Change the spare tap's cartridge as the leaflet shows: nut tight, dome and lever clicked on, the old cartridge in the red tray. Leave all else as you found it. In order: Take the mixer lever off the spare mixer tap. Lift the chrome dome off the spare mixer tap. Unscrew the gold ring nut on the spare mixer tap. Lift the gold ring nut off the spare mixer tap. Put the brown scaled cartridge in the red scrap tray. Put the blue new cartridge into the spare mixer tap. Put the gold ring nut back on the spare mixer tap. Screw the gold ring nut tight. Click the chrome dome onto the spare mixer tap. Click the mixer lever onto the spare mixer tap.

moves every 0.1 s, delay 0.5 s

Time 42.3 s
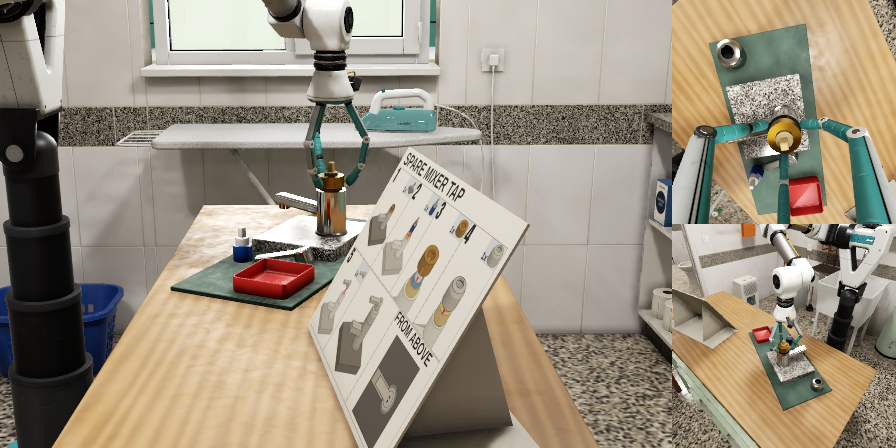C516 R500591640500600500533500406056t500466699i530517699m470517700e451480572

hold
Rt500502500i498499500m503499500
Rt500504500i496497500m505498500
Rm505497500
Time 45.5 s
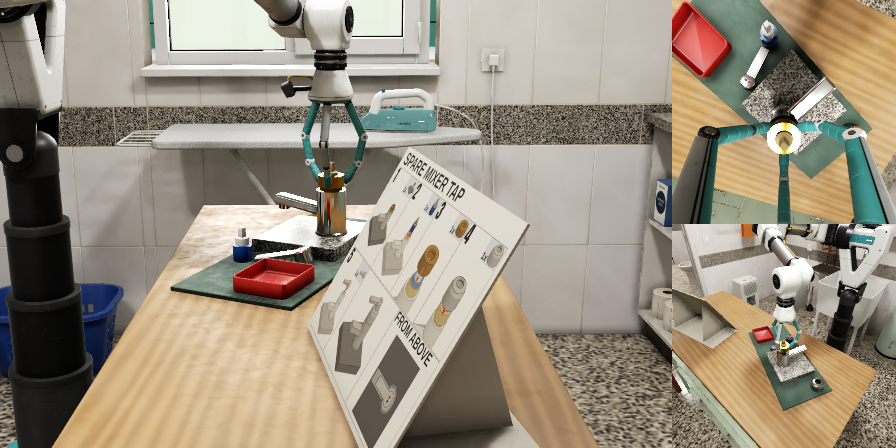C516 R500591640500600500507500600043t500472698i524514699m476514699e451489568

R498498501500424499500
R499498501499424500500e500503500
R499499501500423500500
R499498501500423500500e500504499
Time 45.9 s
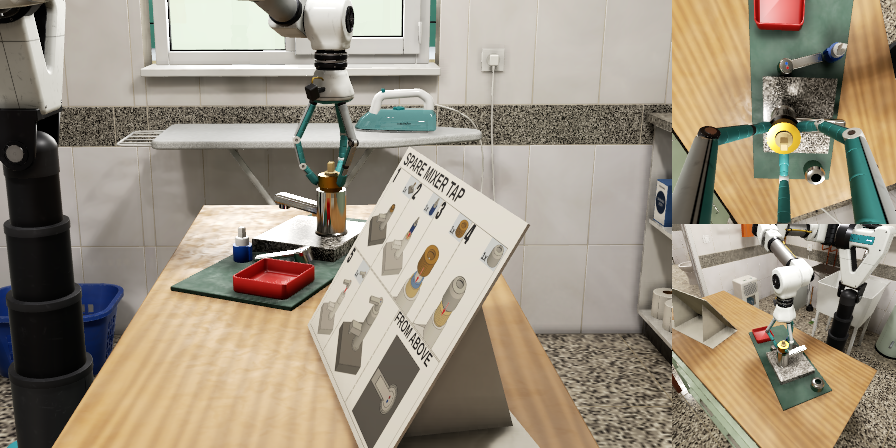C516 R500591640499600500432499573043t500472698i524514699m476514699e451490567

R499498501500423500500
R499498501500427499500e500502499
R499499501500446499500
hold
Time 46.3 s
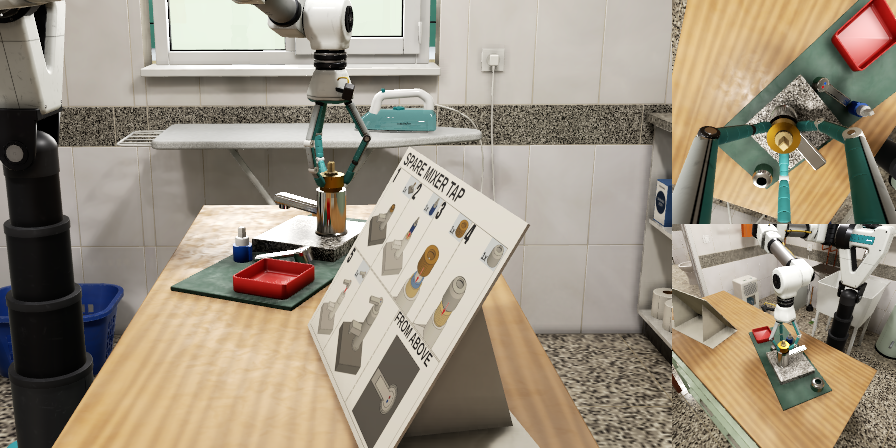C516 R500591640500600500400500501043t500472699i524514699m476514699e451492566

hold
hold
hold
R499498501500499500500
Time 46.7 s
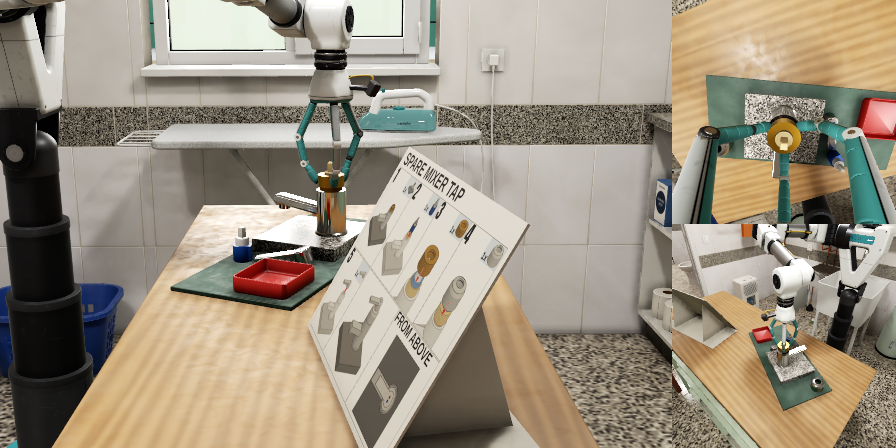C516 R500591640500600500430500429043t500472699i524514699m477514699e452494566

Rm524486491
hold
hold
R499499501500502500500t500513497i482489494m519490494
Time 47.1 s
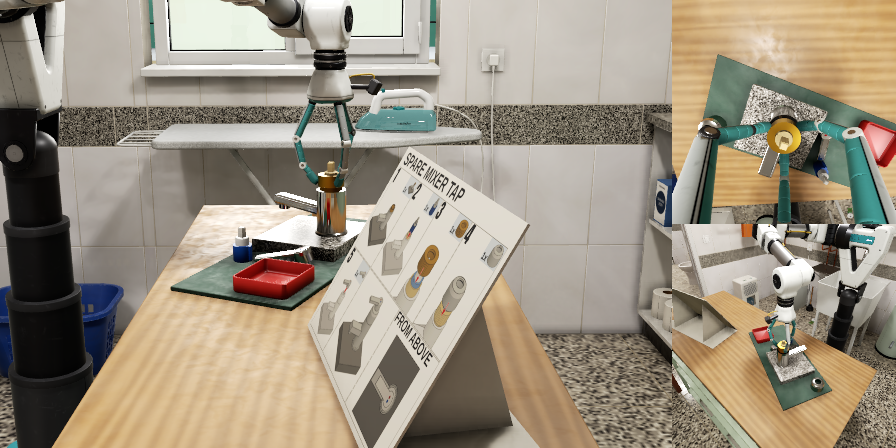C516 R500591640500600500444500417043t500472699i524514699m477514699e451493566

R499499501500504500500t500505499i494496498m506497498
R499499501500506500500t500499500i501500500m499500500
R499499501500509500500t500499500i501501500m499500500
R499499501500524500500t500498500i501501500m498500500
R499499501500542500500t500498500i501501500m498501500e500499500
R499499501499556500500t500497500i502502500m497501500
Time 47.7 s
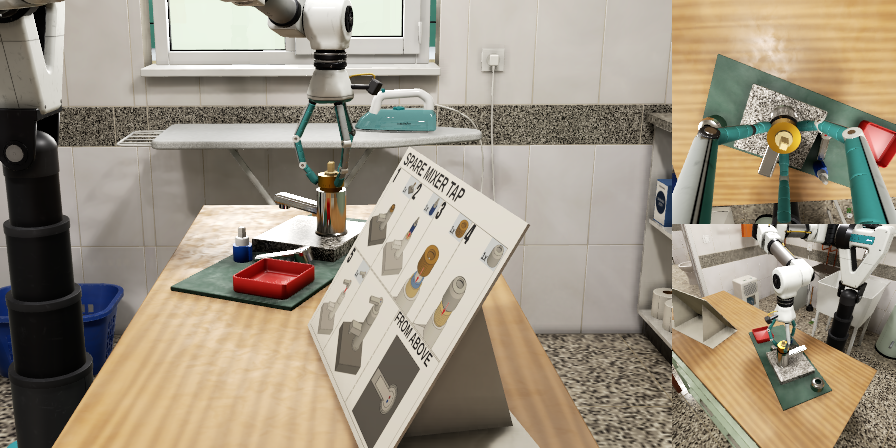C516 R500591640500600500444500417044t500472699i525513699m476514699e451493566

R499498502499563500500i502502500m497501500
R498499502499565500500i502502500m498501500e500496502
R498499501500566500500
R499499501500566500500t500499501m499501500
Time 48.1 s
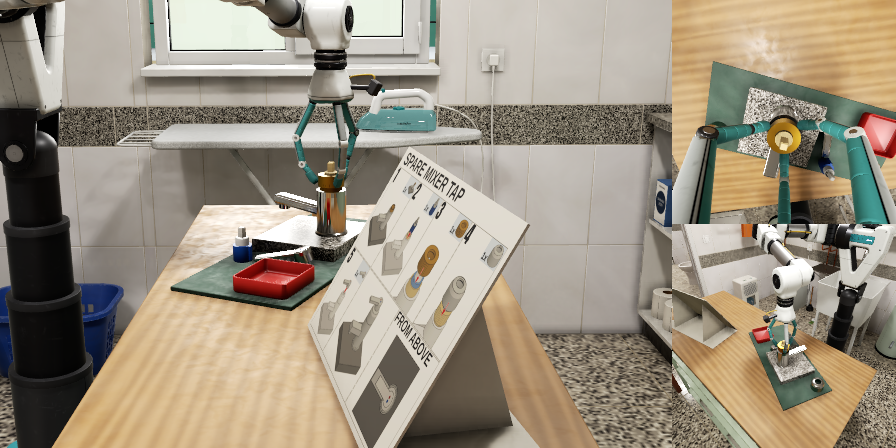C516 R500591640500600500432500426049t500469699i527514699m474515699e451494566

R499499501500567500500e500497501
R499499501500567500500
R499499501500567500500e500493502
R499499501500566500500
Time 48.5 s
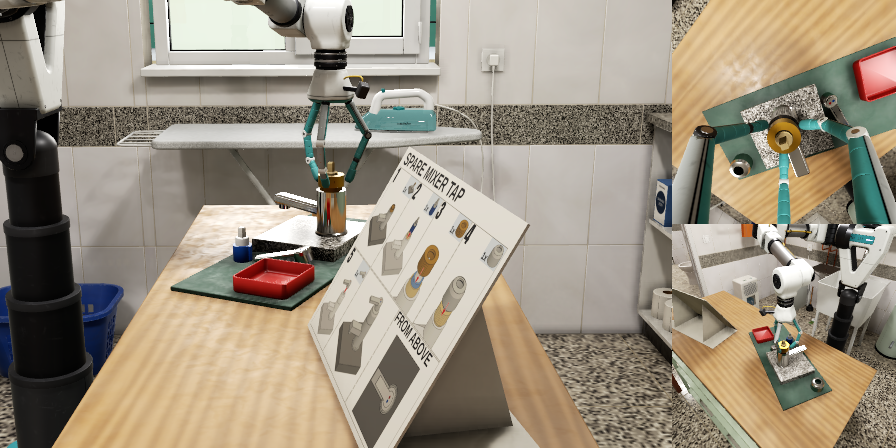C516 R500591640500600500401500483054t500467699i529517699m471517699e452493566

R499498501499566500500
R499499501499566500500e501496504
R499499502500563500500
R499499501500547500500
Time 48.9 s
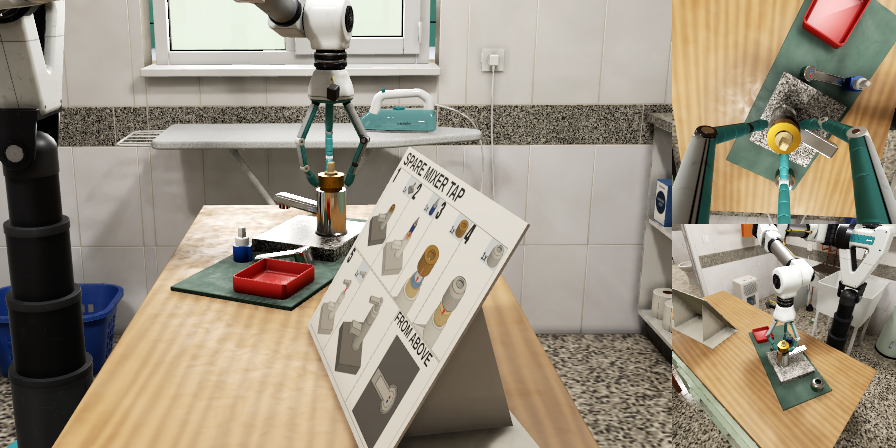C516 R500591640500600500414500552056t500466700i529517699m470517699e451492567

R498499501500528500500
hold
hold
hold
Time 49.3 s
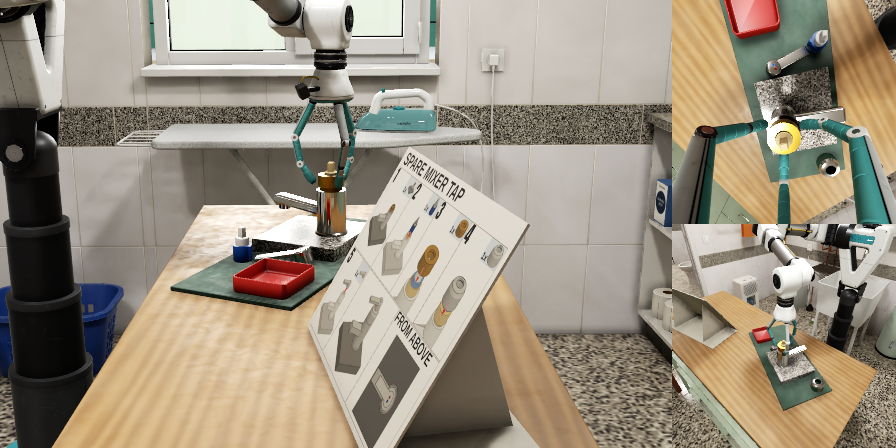C516 R500591640500600500469500595056t500466700i529517699m470517699e452490567

hold
Rt500503500i498499500m502499500
Rt500505500i496498500m504497500
Rt500505500
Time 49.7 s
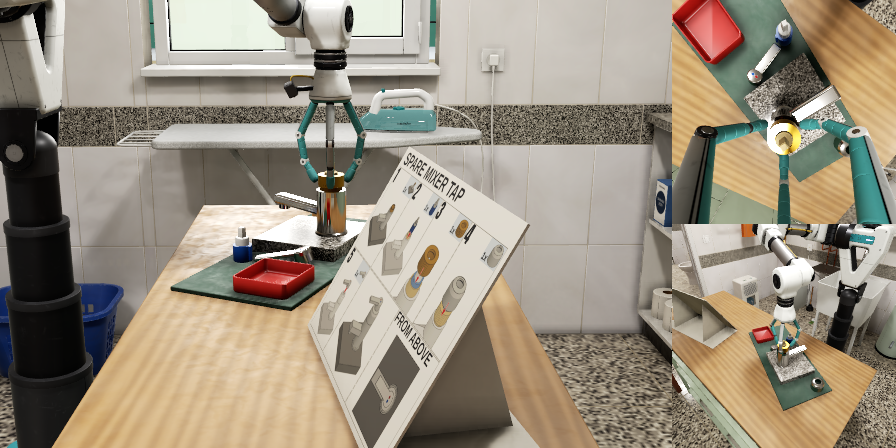C516 R500591640500600500501500600056t500466700i529517699m470517699e452489568

Rt500505500i496498500m504497500
Rt500501500i496498500m501500500
Ri501500500
Rt500509498i491495498m510494498
Rt500517495i482489494m521488494
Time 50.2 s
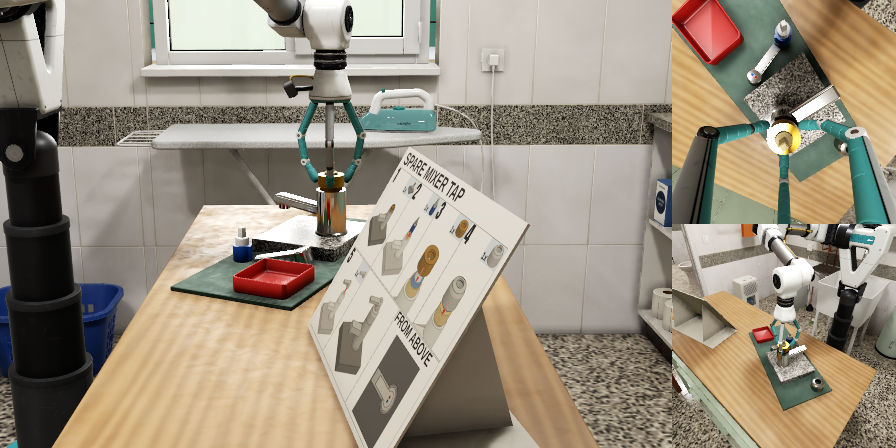C516 R500591640500600500501500600049t500470700i527516699m473516699e452489568

R499499501500497500500t500523493i474485491m528484490
R499499502500480500500
R499498502500461500500t500521494i475484491e500503499
R499498502500444500500
R499498502500437500500e500504499
R499498502500434500500
R499498502500433500500e500504499
R498498502500433500500
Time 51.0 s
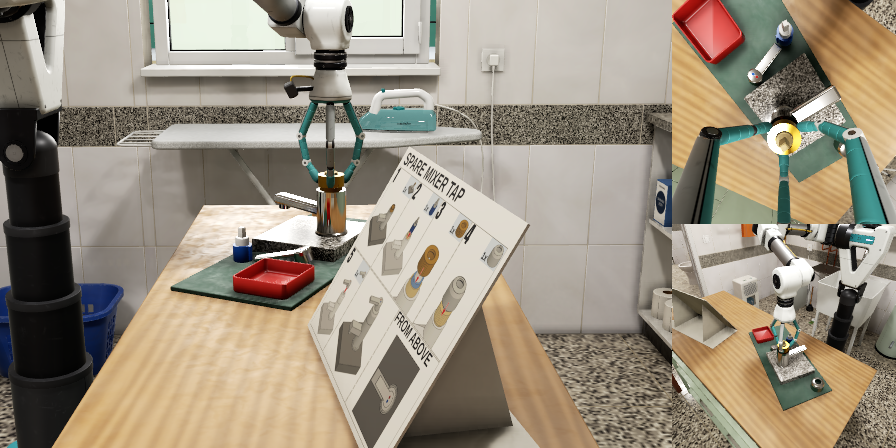C516 R500591640500600500497500600043t500473699i524515699m475514699e451489567

R498498502500433500500
R498498502500433499500e500504498
R498498502500433500500
R498498502500433500500
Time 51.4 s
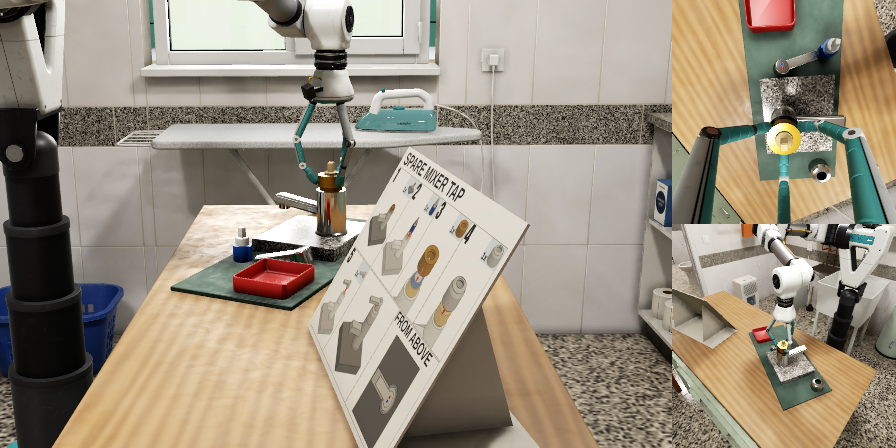C516 R500591640500600500440500580043t500473699i524514699m475514699e452491567

R498498502500433500500e499503497
R498498501500433500500
R498498501500436500500
R498497501500452500500t500520494i473486491m525483491
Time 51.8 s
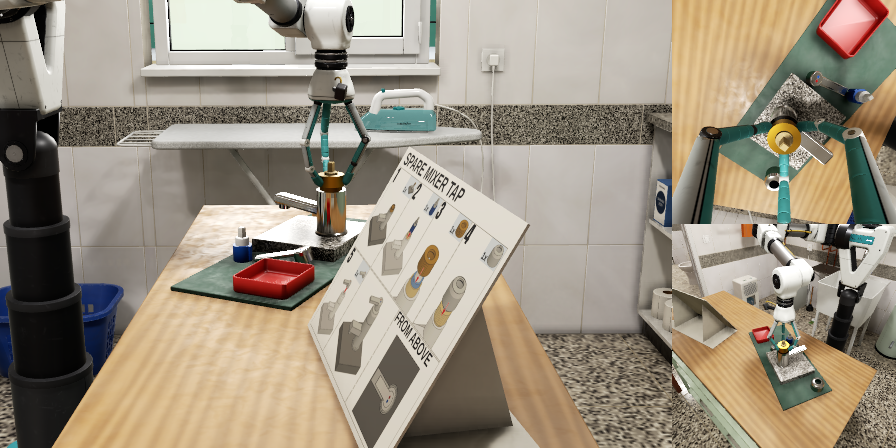C516 R501591640500600500402500521043t500473699i524514699m475514699e452492567

R498494501
R498483501e498491497
R498471501e497483497
R499459502
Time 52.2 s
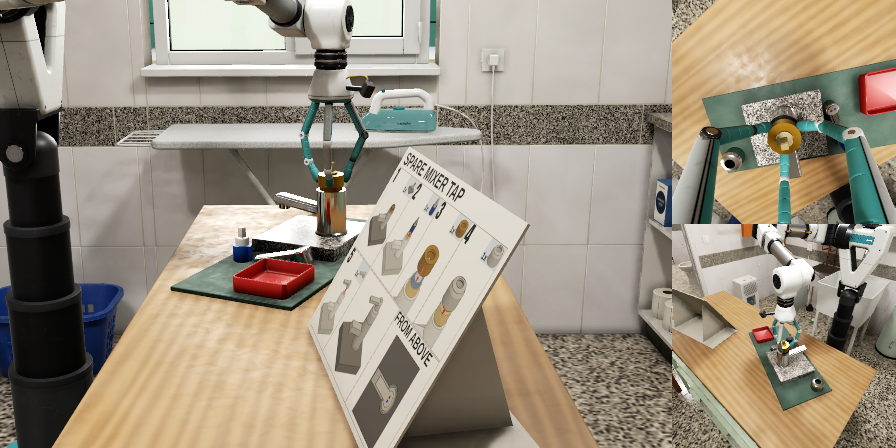C516 R500591640500600500413500451043t500473699i524514699m476515699e452493567

R502456506500501500500
R511462521500506500500
R520476538500512500500
R528496552500518500500e516505558
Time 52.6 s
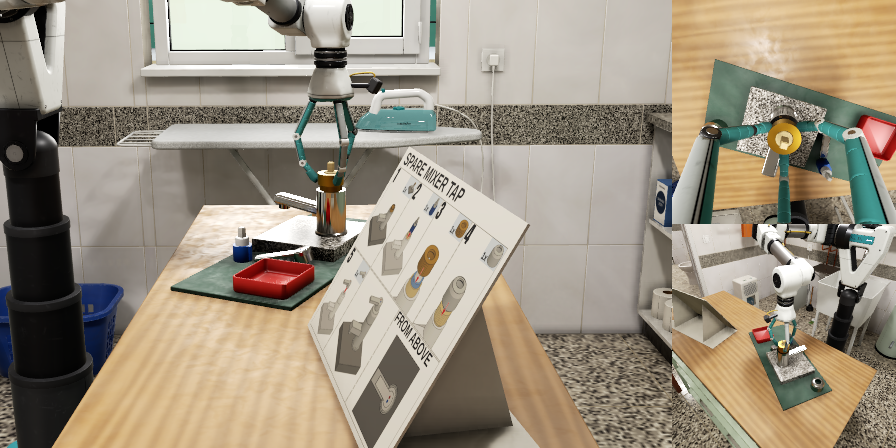C516 R500590640500600500440500420043t500473699i524514699m475514699e451493566

R531517558499522500500e515516566
R529536555499523500500e513527567
R526550548500523499500e510535562
R523559542500523499500
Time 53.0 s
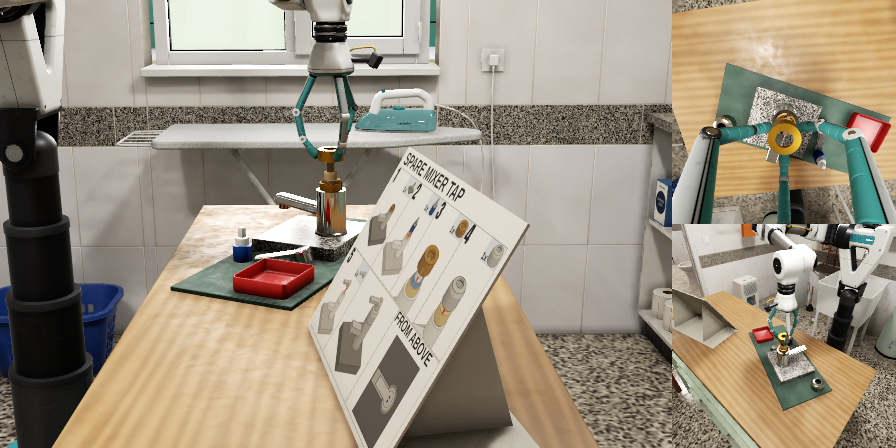C516 R501578641500600500439500421043t500473699i524515699m475514699e451487567

R521564537500522499500i475484490m527484490
R518565533500520499500
R514564528500517499500
R510559520500512498500e491545546
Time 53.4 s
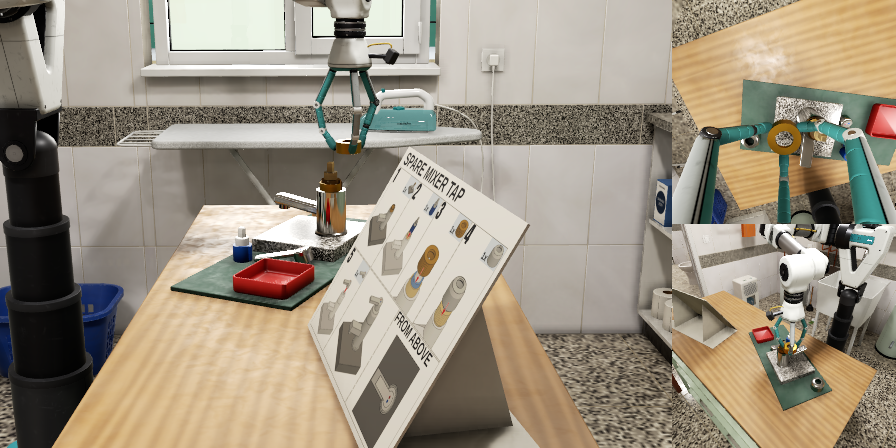C516 R510580658499600500424499435043t500473699i524515699m475514699e456490586

R505552512e490536534
R502540505
R500527502
R499515501
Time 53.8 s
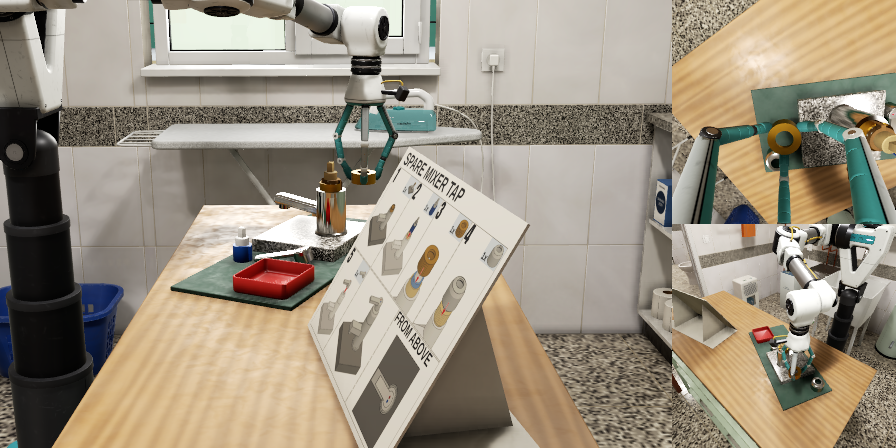C516 R517599670499600500411499455043t500473699i524514699m475515699e456504605

hold
hold
hold
hold
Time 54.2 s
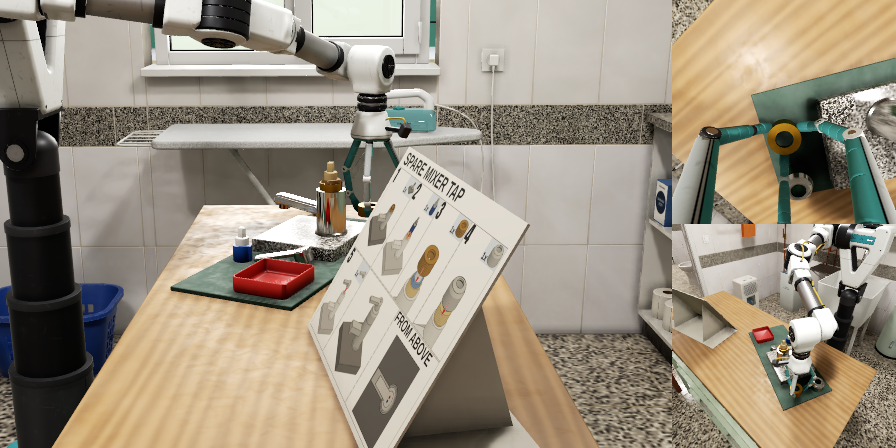C516 R520616675499600500407499464043t500473699i524514699m475515699e454516617

Rt500519495i474485490m526483490
hold
R498499500
hold
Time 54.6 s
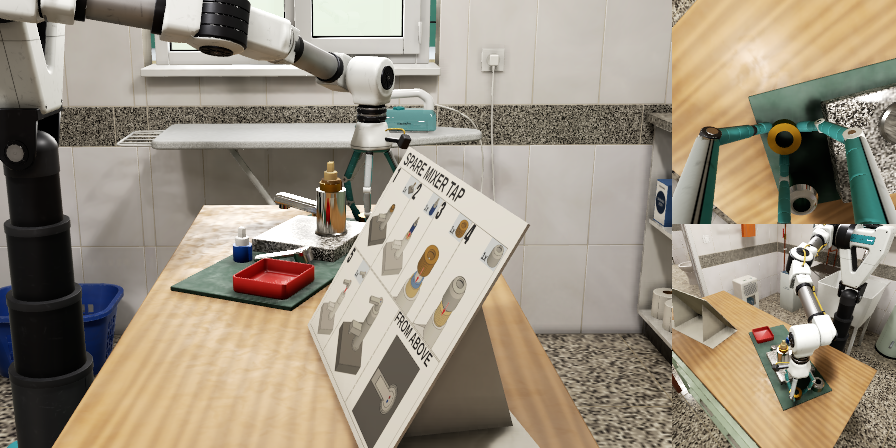C516 R520620675500600500407500464043t500473699i524514699m475515699e453519618

hold
R498499501
hold
R498499501
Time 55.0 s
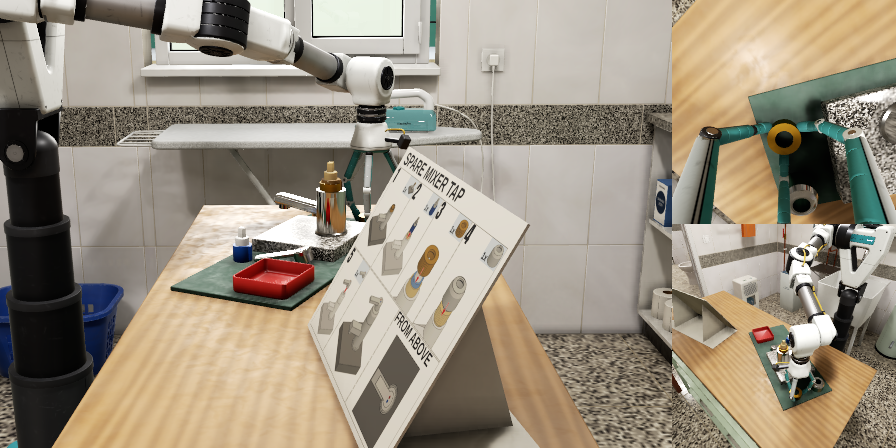C516 R520620675500600500407500464043t500473699i524514699m475514699e453519618

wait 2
Rt500510498i487492496m514491496
Rt500501500i500500501m500500501
Rt500499500i501501500m499500500
Rt500499500i501501500m499501500
Rt500498499i501501499m499501499
Rt500498500i502501500m498501500
Rt500495500i504502500m497502500
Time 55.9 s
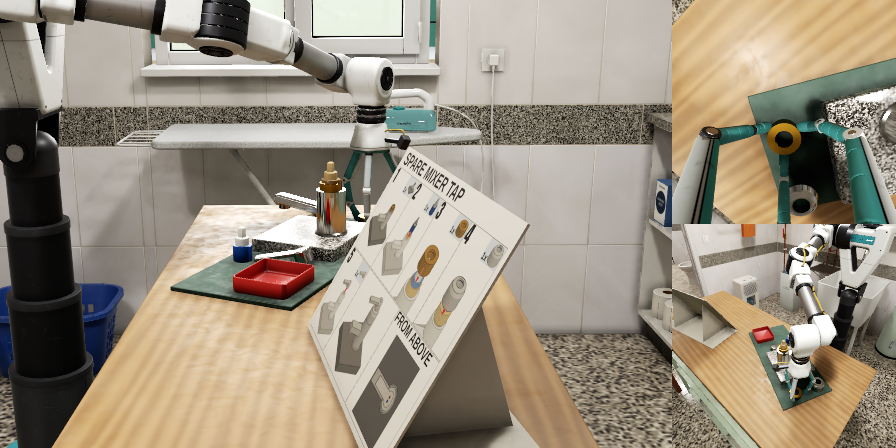C516 R520621675500600500407500464046t500472699i525515699m474515700e453519618

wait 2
Rm499500500
R498491500
R498477500
R497459497
R494444492e509461473
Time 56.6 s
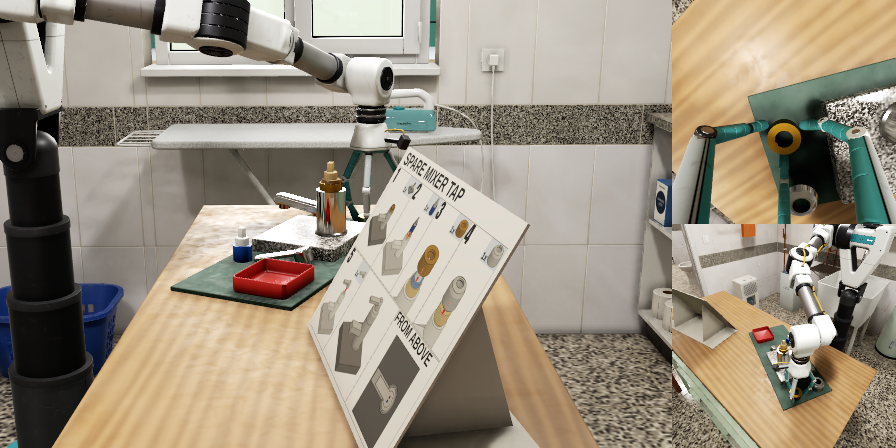C516 R520621675500600500407500464055t500466699i529517699m471517700e453519618

R489436484
R484433476
R480435470
R478436467e500456449
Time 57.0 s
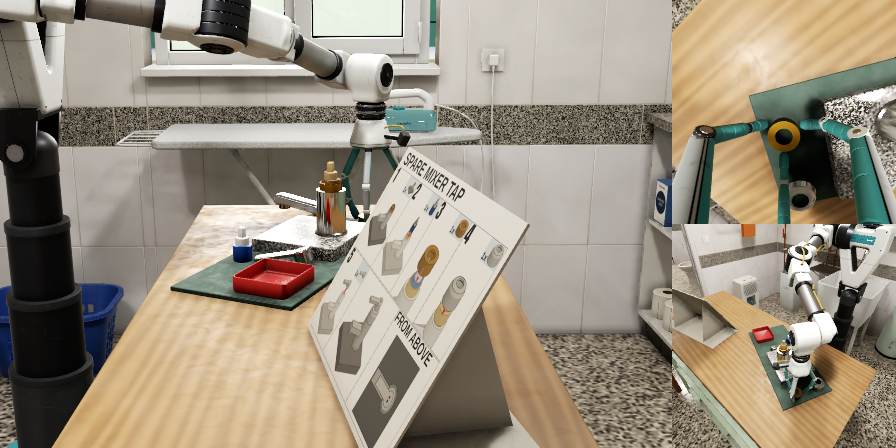C516 R520618675500600500407500464057t500465699i530517699m470517700e453518617

R477439463e495457447
R474444459
R471455454
R468468450
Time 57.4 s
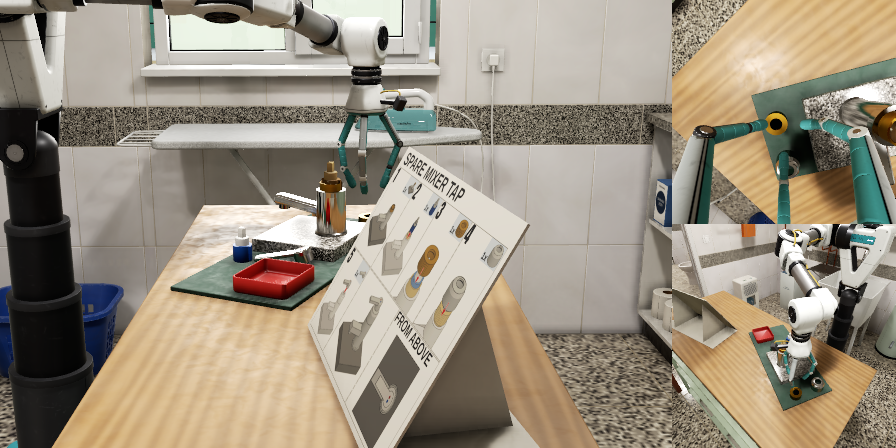C516 R517599670501600500407501464057t500465699i530517699m470517700e456504605

R470483452e484485444
R474496459e486492455
R481506471
R488512484
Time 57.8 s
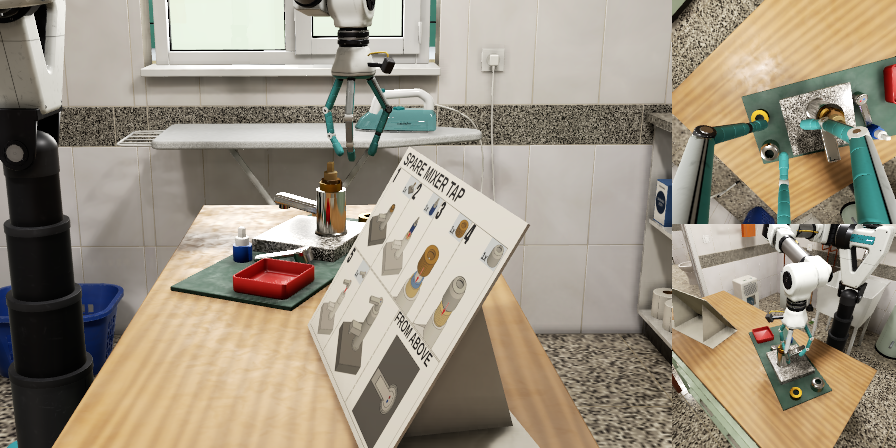C516 R510581658501600500407501464057t500465699i530517699m470517700e456490588

R494512494
hold
hold
hold
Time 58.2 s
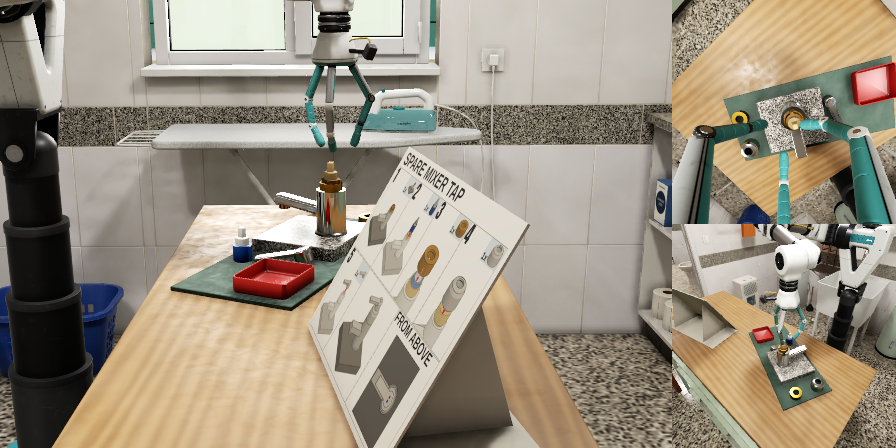C516 R502575643501600500407501464057t500465699i530517699m470517700e451484570

hold
R499512501t500502501i498499501m503499500
R500524501t500504501i497498501m504498500
R500530501t500505500i496497500m504497500
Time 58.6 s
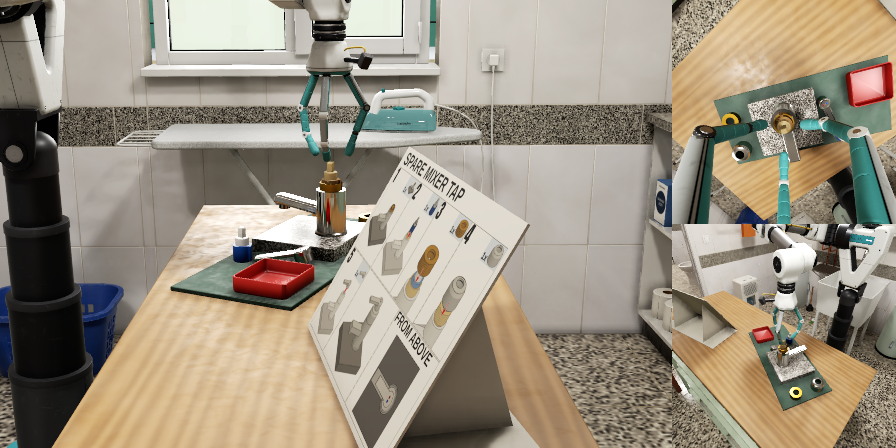C516 R500579640500600500407500464057t500465699i530517699m470517700e450485566

R500526501t500506500i495497500m504497500
R499516501t500503499i496498499m503498499
Rt500509498i488493497m511494497
Rt500503499i497498499m503499499
R499500501t500508498i491495498m510495498
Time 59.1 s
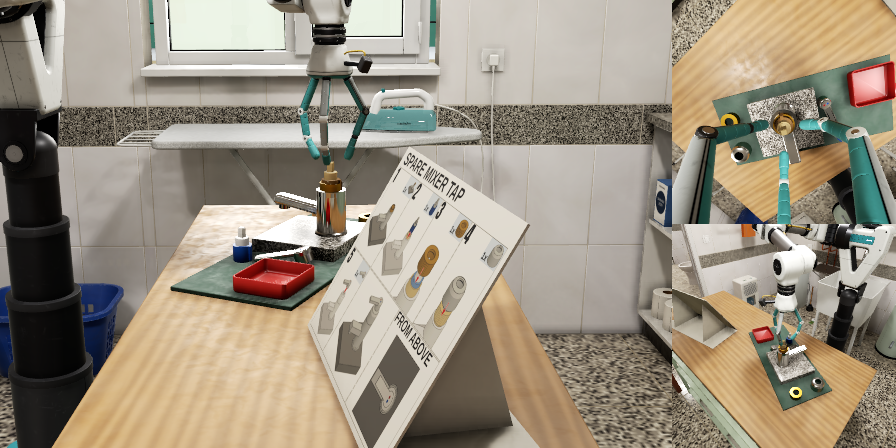C516 R500581640500600500407500464053t500467700i528517700m472516700e451487566

Rt500496501i505503502m496503502
hold
hold
hold
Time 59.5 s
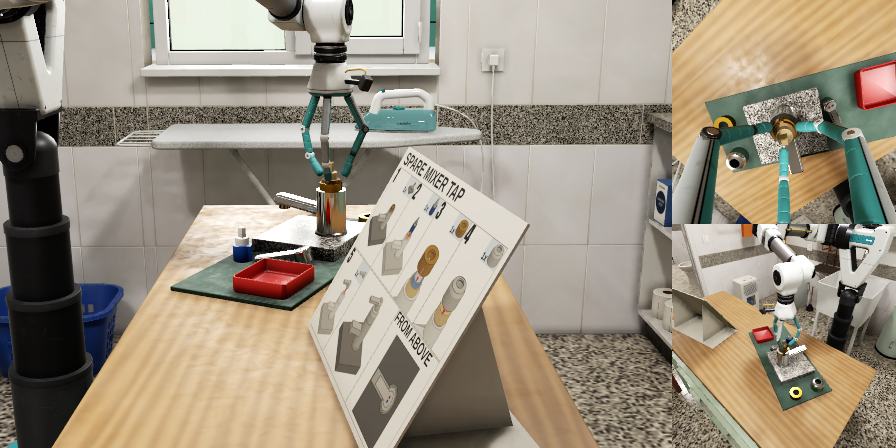C516 R500588640500600500407500464037t500475699i521512698m478512698e451491566

Rt500504500i496497500m504497500
Rm504497500
Rt500504500i495497500m504497500
Rt500504500i495498500m504498500
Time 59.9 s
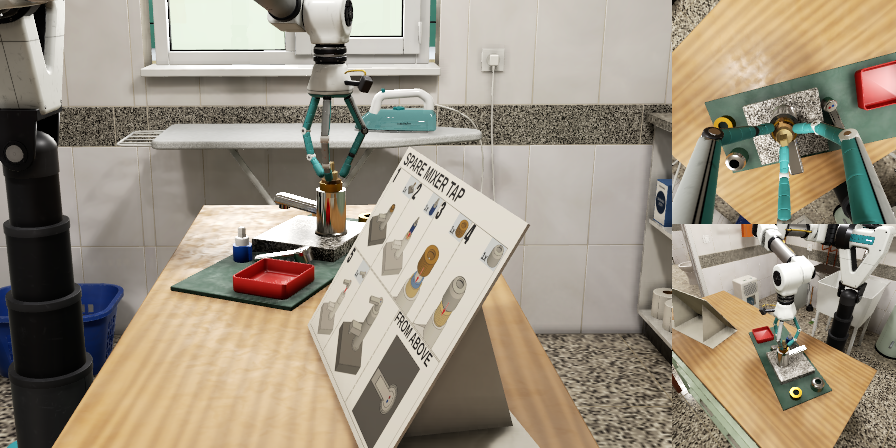C516 R500589640500600500407500464036t500475699i521512699m480512699e451491566

Rt500504500i495498500m504498500
Rt500504500i496498500m504498500
R499499501t500504501i500500499m501500500
Rt500504501
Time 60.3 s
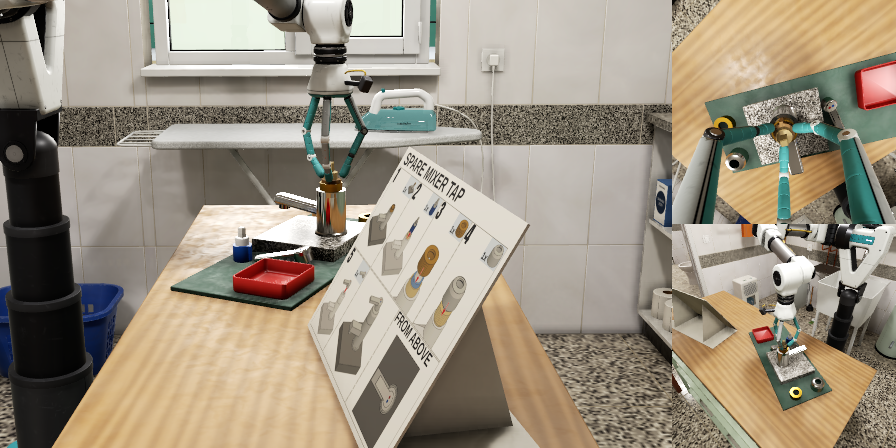C516 R500589640500600500407500464031t500477699i518510700m481511699e451491566

Rt500504498i492495497m507496497
Rt500511495i480489493m518489493
Rt500518492i472484488m527483488
Rt500520492i471484488m529484487
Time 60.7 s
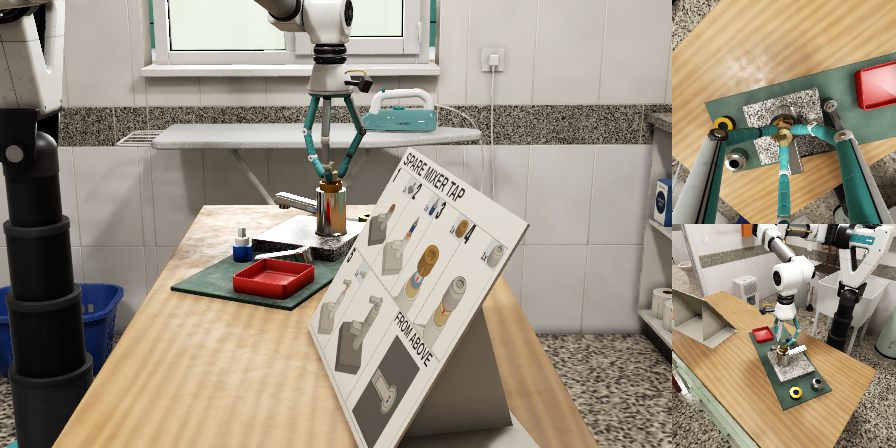C516 R500589640500600500407500464023t500482699i515509700m484509700e451491566

R499493501i472485488e499495499
R499482501e498490498
R498471498e496483495
R495463492i473484488e493480489
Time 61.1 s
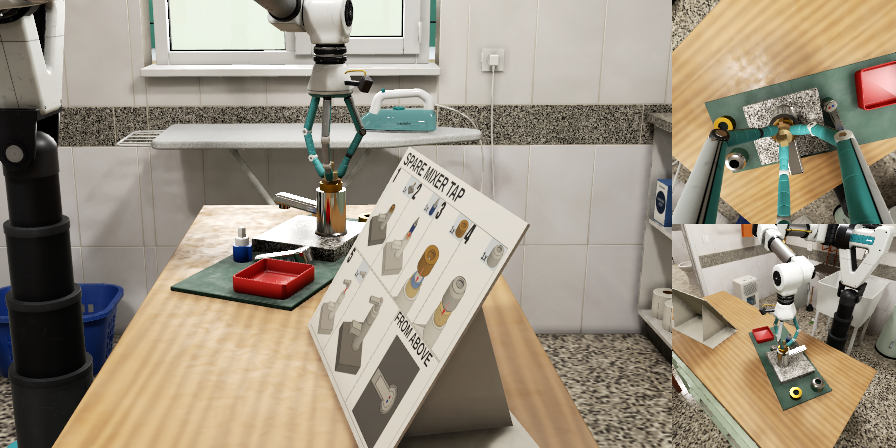C516 R500589640500600500407500464020t500484699i514508699m485508699e451491566

R489467478
R482479460
R476495444
R473507435e468503440
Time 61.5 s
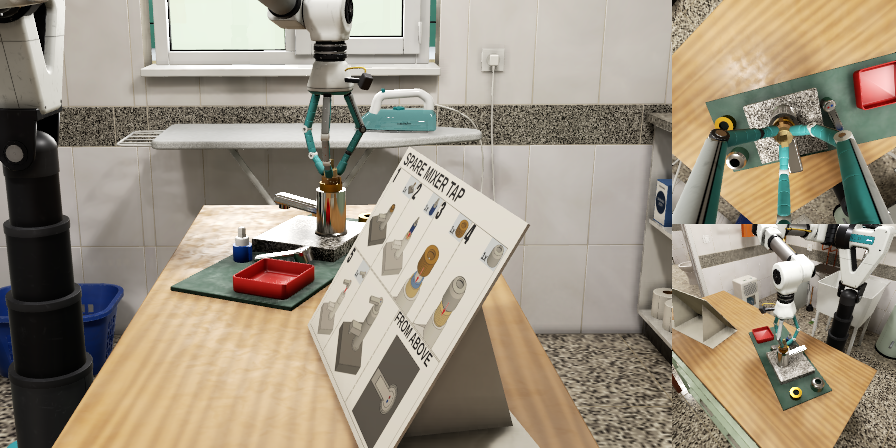C516 R500586640500600500407500464019t500485698i513508699m486508699e451490566

R472517433e466507442
R472523434e465511446
R472527436e463515448
R472530437e461516451
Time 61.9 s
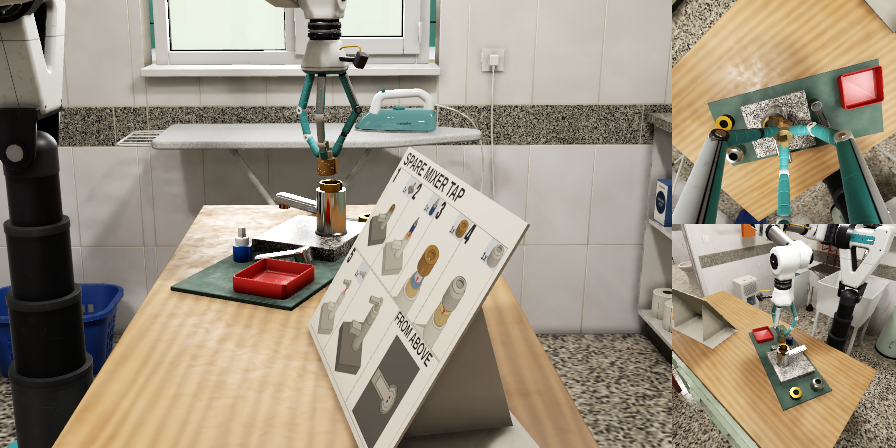C516 R497577632501600500407500464019t500485698i513508699m486508699e448484560

R473530438i472485488m528485487e459518453
R473530439e458517457
R476529446e462517464
R481529457e470516473
